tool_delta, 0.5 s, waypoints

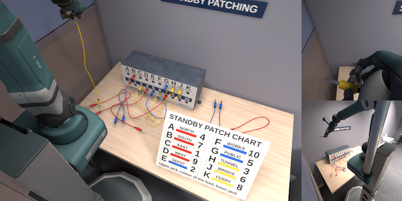R -362 408 825, -56 78 26, 70 29 65, 3, tips 19 33 107, 22 57 109, 6 45 63. Base. Camera 963, -3 76 65, 100 5 0

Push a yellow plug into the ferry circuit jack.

R444486483511482558497t504521488i502479484m500500500 B500500500
